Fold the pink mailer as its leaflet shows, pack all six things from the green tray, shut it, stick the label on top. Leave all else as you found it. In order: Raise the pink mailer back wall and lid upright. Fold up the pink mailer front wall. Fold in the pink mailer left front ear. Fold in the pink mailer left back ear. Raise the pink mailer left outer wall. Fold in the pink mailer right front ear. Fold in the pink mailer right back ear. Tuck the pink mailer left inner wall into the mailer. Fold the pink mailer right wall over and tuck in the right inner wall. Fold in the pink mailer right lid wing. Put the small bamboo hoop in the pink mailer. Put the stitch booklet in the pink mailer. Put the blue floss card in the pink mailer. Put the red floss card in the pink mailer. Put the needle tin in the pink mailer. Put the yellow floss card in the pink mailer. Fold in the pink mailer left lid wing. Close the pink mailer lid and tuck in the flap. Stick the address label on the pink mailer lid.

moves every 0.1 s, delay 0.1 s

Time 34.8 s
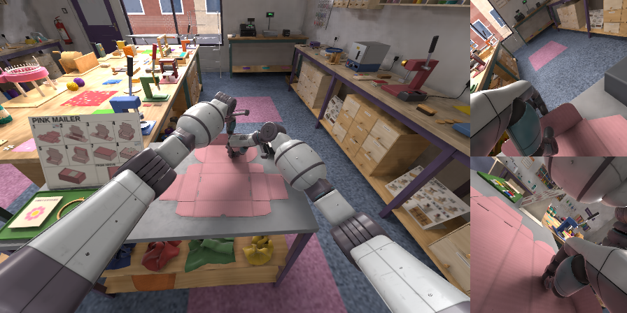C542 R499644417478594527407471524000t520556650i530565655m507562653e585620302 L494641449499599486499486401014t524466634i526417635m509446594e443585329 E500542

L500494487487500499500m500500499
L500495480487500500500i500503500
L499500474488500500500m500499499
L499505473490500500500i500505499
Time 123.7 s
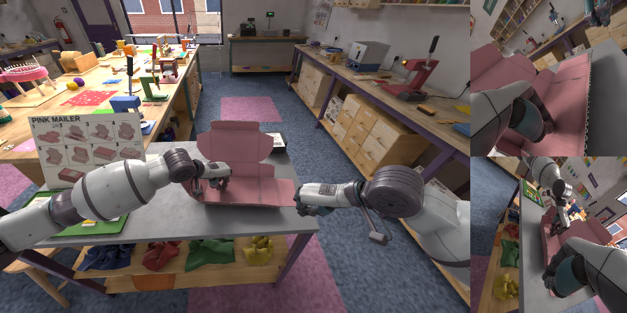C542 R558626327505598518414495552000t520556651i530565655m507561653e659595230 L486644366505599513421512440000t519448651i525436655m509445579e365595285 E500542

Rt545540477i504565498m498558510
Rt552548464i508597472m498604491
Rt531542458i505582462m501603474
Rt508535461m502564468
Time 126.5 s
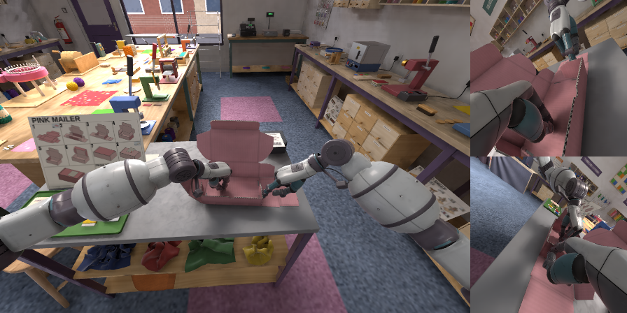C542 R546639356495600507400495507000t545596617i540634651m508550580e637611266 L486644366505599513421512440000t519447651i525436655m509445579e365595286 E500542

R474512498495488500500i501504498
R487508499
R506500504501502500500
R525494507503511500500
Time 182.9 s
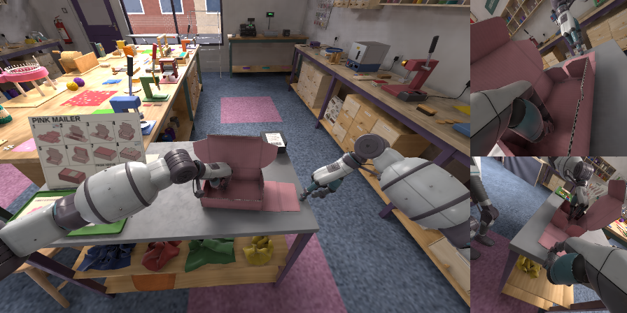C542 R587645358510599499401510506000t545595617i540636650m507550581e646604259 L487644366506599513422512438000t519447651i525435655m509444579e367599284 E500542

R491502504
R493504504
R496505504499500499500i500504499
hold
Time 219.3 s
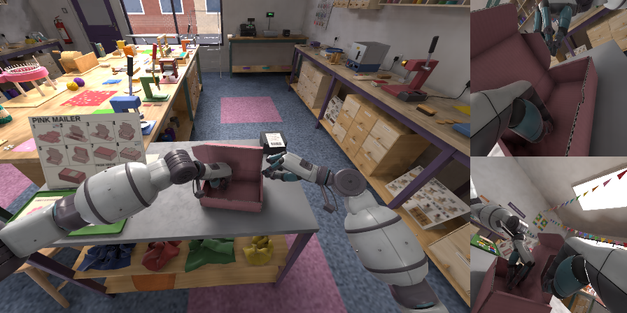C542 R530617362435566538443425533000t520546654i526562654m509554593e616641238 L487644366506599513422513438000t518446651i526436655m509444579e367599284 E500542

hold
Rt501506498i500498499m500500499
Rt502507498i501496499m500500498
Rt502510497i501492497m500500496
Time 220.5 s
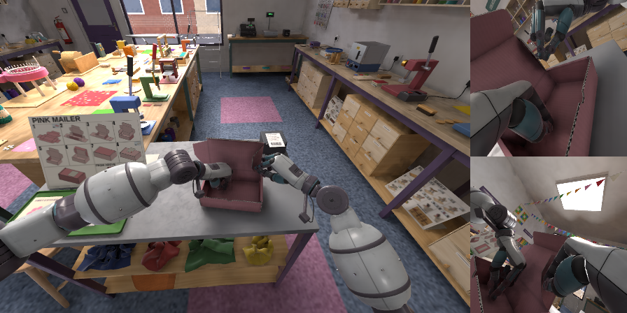C542 R523616366444558559460419542000t520550654i525564655m509554582e604648229 L487644366506599513422513438000t518446651i526436655m509444579e367599284 E500542

R490501519504515504500t502509497i501493498m500501500
R491502520504514503500t502510497i501492498m500501500
R492503521504513502500m500501499e450513495
R495505521504512502500t502505499i501496499m501500500e464508498
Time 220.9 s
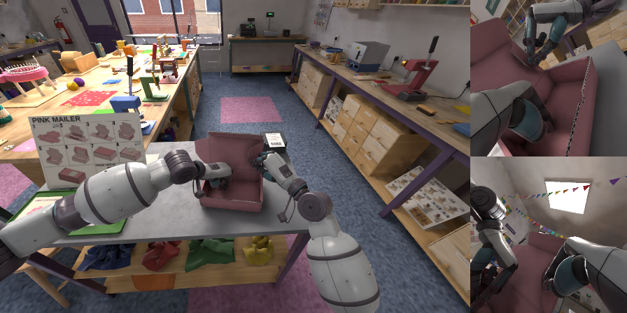C542 R520615373454551572472414543000t520550653i525564655m509555581e584656225 L487644366506599513422513438000t518446651i526436655m509444579e367599284 E500542

R496505520503510502500m500499503e476505501
R498505515502507501500t502504499i500498499m500499506e486503501
Rt502503499i500499500m499499507e493501501
Rt501502499i499501500m500500506
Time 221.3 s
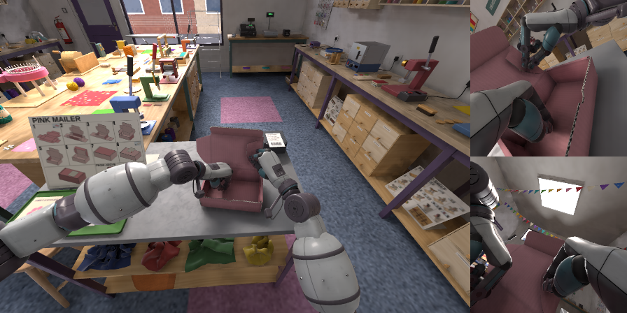C542 R519616378462547579479412542000t520548654i525564655m509555585e574658225 L487644366506599513422513438000t518446651i526436655m509444579e367599284 E500542

Rt501503499i500501500m500500505
Rm500500504
hold
Rm500500502
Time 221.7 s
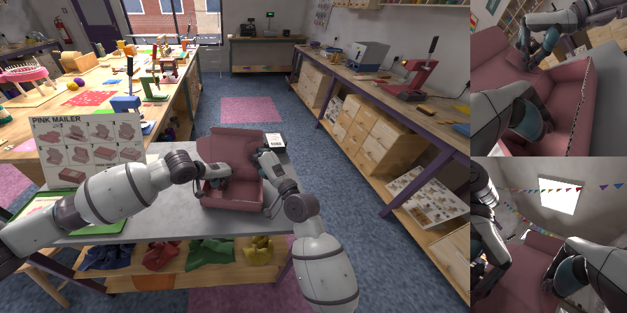C542 R519616378462547580479412542000t520548654i525563655m509554592e573658225 L487644366506599513422513438000t518446651i526436655m509444579e367599284 E500542

hold
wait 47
R505501493496496498500e527495499
R511500482493493497500e548490496
R520500477494494498500e549489488
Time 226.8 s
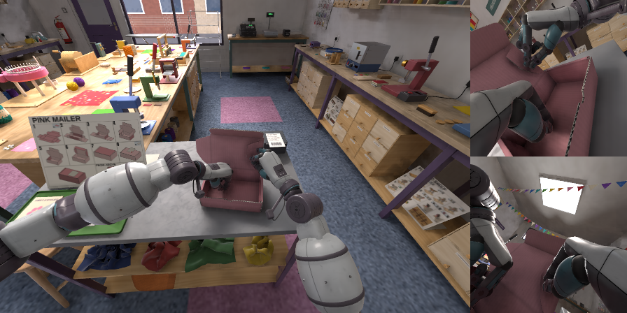C542 R520615375461550577476414544000t520547654i525563655m509554593e577658225 L488644366506599513422513438000t518446651i526436655m509444579e367599284 E500542

R525502478497497499500e538490480
R526502480498499499500e531490477
R526502482496499498500e527490478
R526501481493500497500e522491480
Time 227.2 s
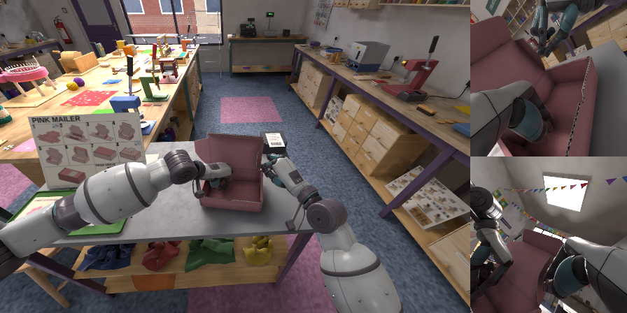C542 R530615365459555573473416547000t520547654i525563655m509554593e593654217 L487644366506599513422513438000t518446651i526436655m509444579e367599284 E500542

R524501481492500496500e517492482
R514502488e510496488
R505502498e504498496
hold
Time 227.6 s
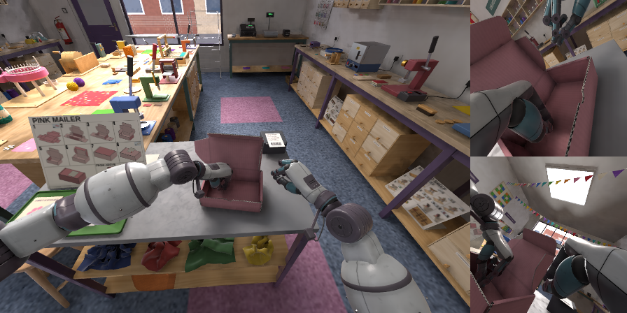C542 R537615357461561569470421553000t520547654i525563655m509554593e600650210 L487644366506599513422513438000t518446651i526436655m509444579e367599284 E500542

R500502505499500500500
hold
hold
hold
hold
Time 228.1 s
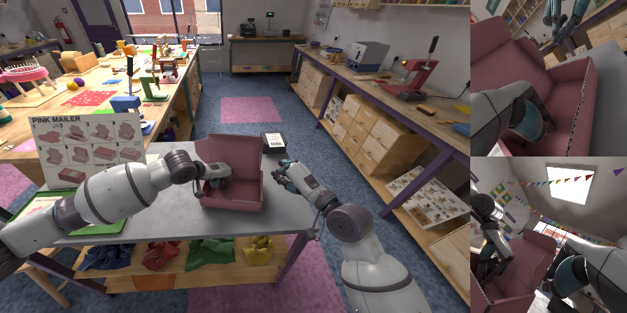C542 R537615357461562568470421554000t520547654i525563655m509554593e600651210 L487644366506599513422513438000t518446651i526436655m509444579e367599284 E500542

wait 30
L499524503
L499519503
L499513503
L499506503
L499498502
L499484500
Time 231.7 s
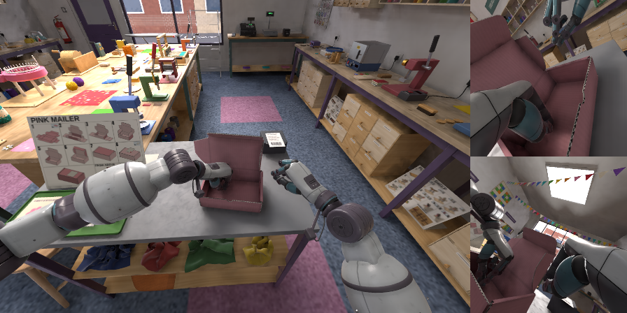C542 R537615356461562568470422554000t520547654i525563655m509554593e600650209 L487644365506599512422512438000t518447651i526436655m509444579e367599283 E500542

L499468496
L498460492
L495461492
L482469492497504501500
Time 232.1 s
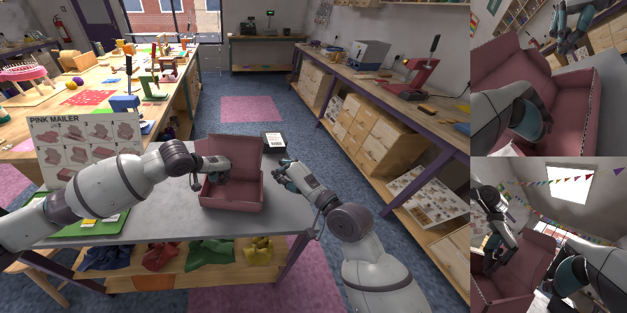C542 R537615356461562568470421554000t520547654i525563655m509554593e600650209 L486633364506599513422513438000t518447651i526436655m509444579e365595284 E500542

L467477494496508502500e476469491
L457483494495510502500
L454486494494511502500
L454487493494511502500
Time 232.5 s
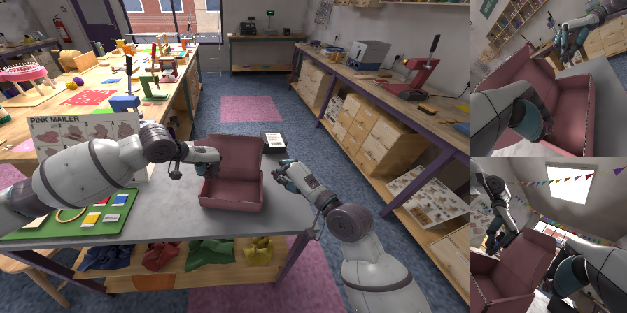C542 R537615356461562568470421554000t520547654i525563655m509554593e600650209 L475622360505599509417509445000t518447651i526436655m509444579e356584281 E500542

L457487494494510501500
L472493496496507501500
hold
L499502500
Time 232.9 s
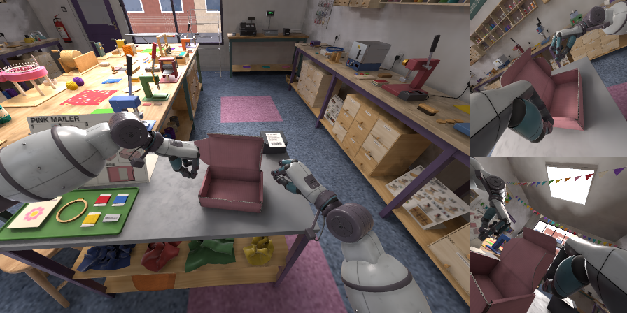C542 R538615357461562568470421554000t520547654i525563655m509554593e600650209 L459616358504600502410504456000t518447651i526436655m509444579e349576274 E500542

hold
Lt507472487
Lt505483493i503520491
Lt504503502i499491502m500501504
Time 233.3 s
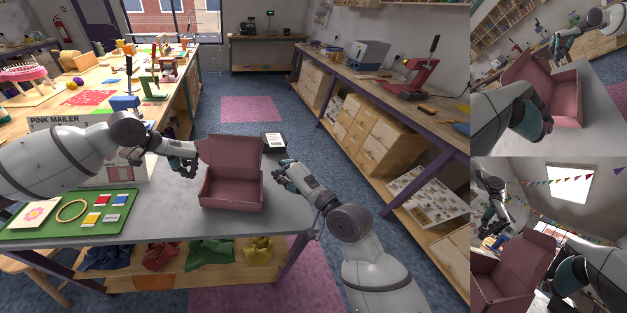C542 R537615356461562568470422554000t520547654i525563655m509554593e600650209 L459617358503600501410503457000t518447651i526436655m509444579e349576274 E500542

Lt500533506i496464504m500500507
Lt498558502i496446501m500500507
Lt502556498i497447495m500500508
Lt504535495m500500505
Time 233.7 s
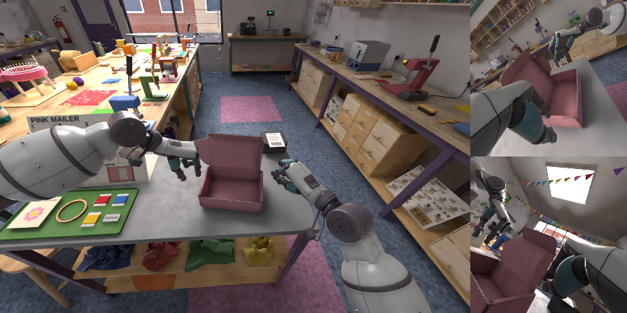C542 R537615356461562568470422554000t520547654i525563655m509554593e600650209 L459617358503600501410503457034t518478657i522402659m509445585e349576274 E500542

Lt503516496i500486496m500501506
Lt501506498
hold
hold
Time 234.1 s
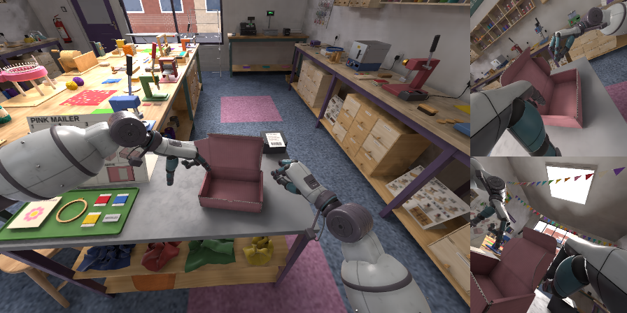C542 R537615356461562568470422554000t520547654i525563655m509554593e600650209 L459617358503600501410503457084t521513652i521370653m509446593e349576274 E500542

hold
hold
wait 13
L478502497499502501500t500491502i500510502
L455503494499504502500t500487502i500514502
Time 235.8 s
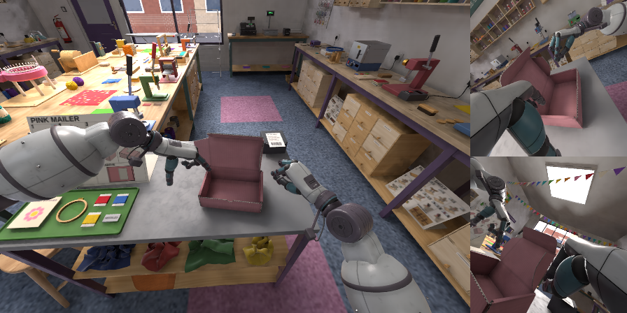C542 R537615356461562568470422554000t520547654i525563655m509554593e600650209 L458617357503600501410503457084t521513652i521371653m509446593e349576274 E500542

L442503491499505502500t500485501i500515501
L442503490500505502500t500488500i500511500e479480467
L444503492499505502500t500490500i500510500e481479469
L445503493499505502500t500491499i500510496
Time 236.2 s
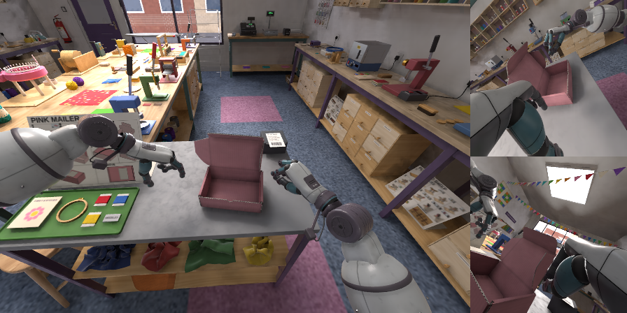C542 R538615357461562568469422554000t520547654i525563655m509554593e601650209 L435618354500600501407500463058t522496653i522389654m509446593e341570262 E500542

L445504492499505502500t500491495i501511490
L444504492499505503500t501490488i502510486
L444503492499505503500t502489483i502509485
L444503492499505503500i501503492
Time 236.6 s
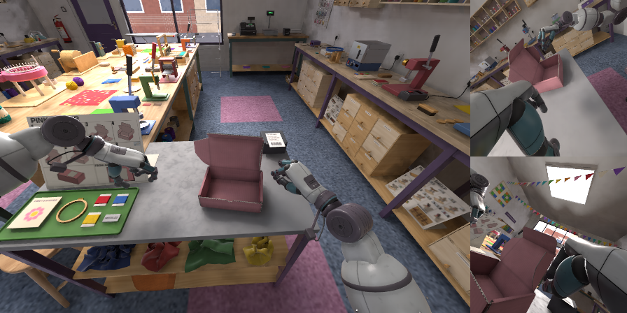C542 R537615357461562568470422554000t520547654i525563655m509554593e600650209 L412619351497600500405497470036t523482645i523405642m509446593e335562250 E500542

L444503492498505503500t501495492i501503496
L445504492498505503500t500499498i500499500
L445504492499505503500t500495499i500505499m500500498
L444504492499505503500t500501500i500500499m500499500
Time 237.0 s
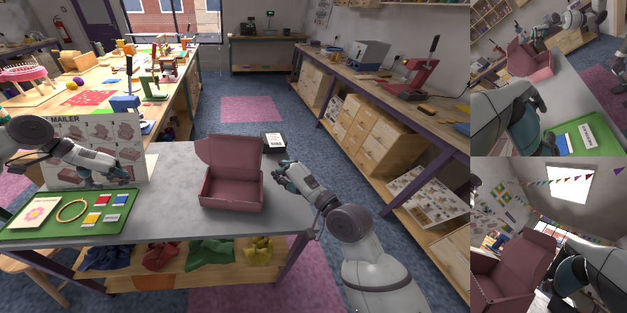C542 R537615357461562568470422554000t520547654i525563655m509554593e600650209 L389621347494600499403494477028t524476635i524408636m509446593e331557241 E500542

L445502492499505503500t500498498i500502499m500500501
L445503492499505503500t501497499i501506498m500500499
L445504492499505503500t501489498i502513496m500501496
L444504492499505503500t500499500i500499501m500500501
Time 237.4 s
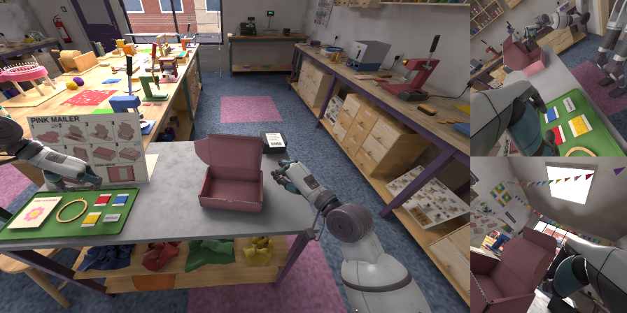C542 R537615357461562568470422554000t520547654i525563655m509554593e600650209 L365622344491600500402491485022t524472633i525414634m509446592e330553236 E500542

L444504491499505503500t500503500i499494502m500500502e499495497
L445504491499505503500e499495500
L447508493499504503500
L450513495499504503500
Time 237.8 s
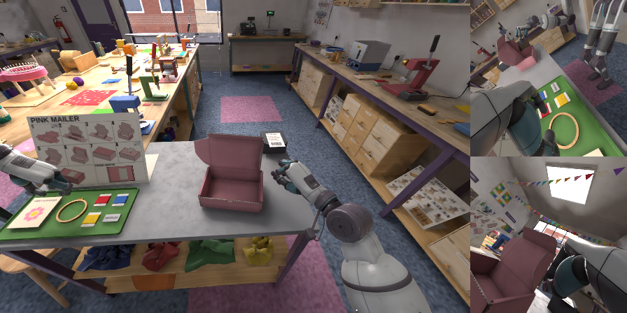C542 R537615356461562568470422554000t520547654i525563655m509554593e600650209 L342623340488599500401488492024t524473633i525411635m509446593e329550234 E500542

L458523499
L467530501
L482524502
hold
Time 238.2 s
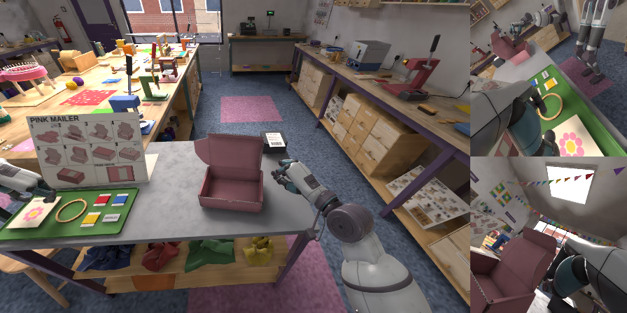C542 R537615356461562568470422554000t520547654i525563655m509554593e600650209 L326632339487599499401487495025t524473633i525411635m509446593e330553237 E500542

hold
L502500499
hold
hold
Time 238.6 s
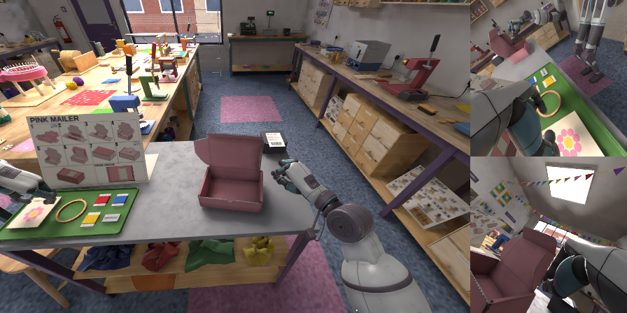C542 R537615356461562568470422554000t520547654i525563655m509554593e600650209 L325633339486599499401486495025t524473633i525411635m509446593e330554238 E500542

hold
hold
hold
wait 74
L499509493500499500500
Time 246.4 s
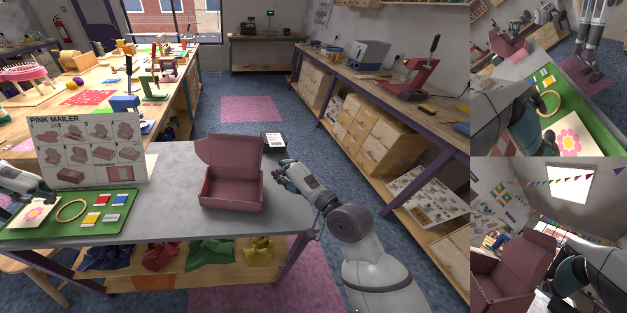C542 R537615356461562568470422554000t520547654i525563655m509554593e600650209 L326633339486599499401486495025t524473633i525411635m509446593e330554238 E500542

L498519485
L498525480500498500500
L497522482
L499514489500499500500
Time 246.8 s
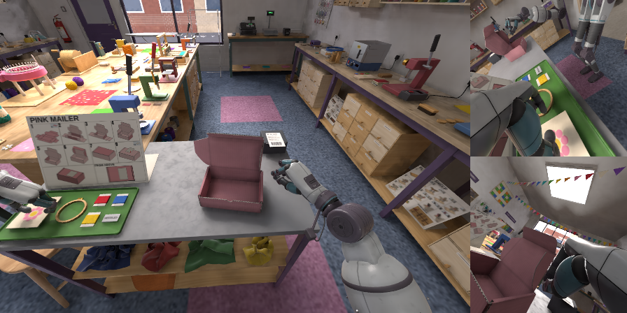C542 R537615356461562568470422554000t520547654i525563655m509554593e600650209 L325641333486599499401486493025t524473633i525411635m509446593e330553234 E500542

hold
L500500500
hold
hold
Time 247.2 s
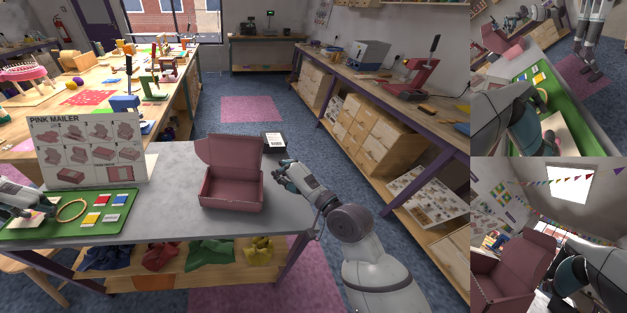C542 R537615356461562568470422554000t520547654i525563655m509554593e600650209 L325643331486599499401486492025t524473633i525411635m509446593e329552232 E500542

hold
L500499500
L500499500
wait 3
L501501498
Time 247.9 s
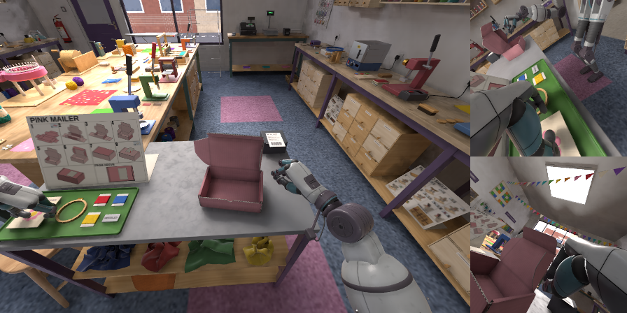C542 R537615356461562568470422554000t520547654i525563655m509554593e600650209 L325643331486599499401486492025t524473633i525411635m509446593e329552232 E500542

L502502497
L502503497
L501504499
L500505500
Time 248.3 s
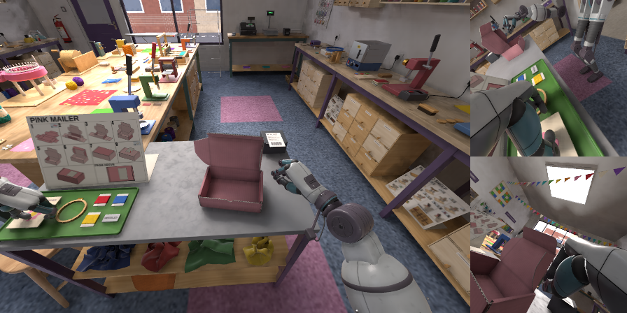C542 R537615356461562568470422554000t520547654i525563655m509554593e600650209 L325644330486599499401485492025t524473633i525411635m509446593e329552232 E500542

L500506500
L500505500
L500505500
L500500500
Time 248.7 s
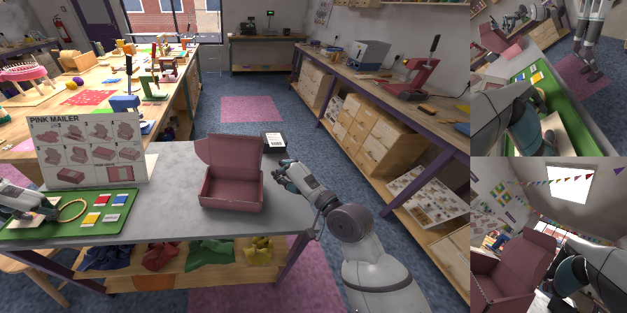C542 R537615356461562568470422554000t520547654i525563655m509554593e600650209 L325646330486599499401486492024t524473633i525411635m509446593e329552232 E500542

hold
hold
hold
hold
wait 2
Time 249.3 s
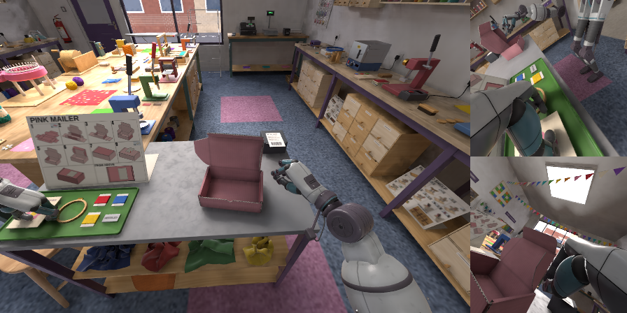C542 R537615356461562568470422554000t520547654i525563655m509554593e600650209 L325645330486599499401486492025t524473633i525411635m509446593e329552232 E500542

Lt500498500i500502500
Lt500495500i501505500
hold
Li501505500
Li500505500
Lt499498500i500505500
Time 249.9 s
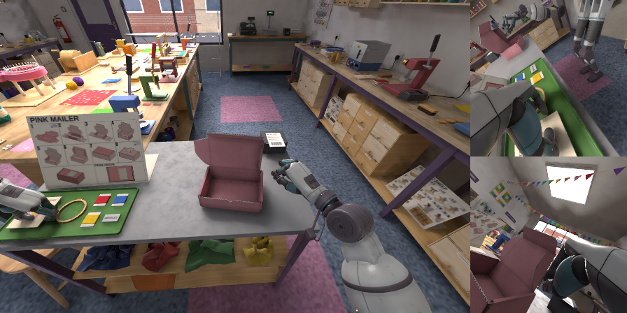C542 R537615356461562568470422554000t520547654i525563655m509554593e600650209 L325645330486599499401486492017t525469633i526416635m509446593e329552232 E500542

Lt499498500i500505500
Lt500497500i501505500
Lt500496500i500505500
Lt500496500i500499500
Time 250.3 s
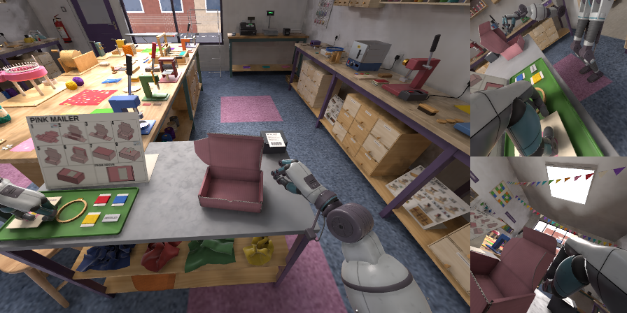C542 R537615356461562568470422554000t520547654i525563655m509554593e600650209 L325645330486599499401486492012t524466633i526422635m509446593e329552232 E500542

Li500498500
Lt500497500
Lt500497500
Lt500496500
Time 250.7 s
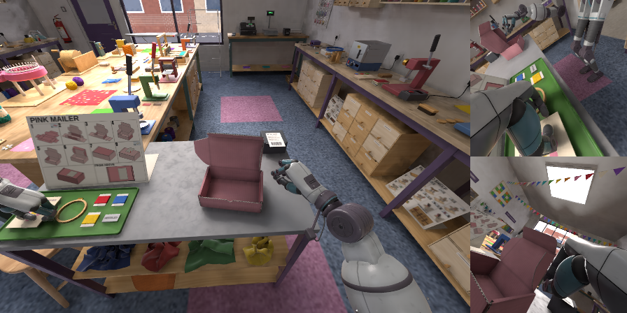C542 R537615356461562568470422554000t520547654i525563655m509554593e600650209 L325645330486599499401486492008t524462633i526421635m509446593e329552232 E500542

Lt500496500
hold
Lt500497500
hold
hold
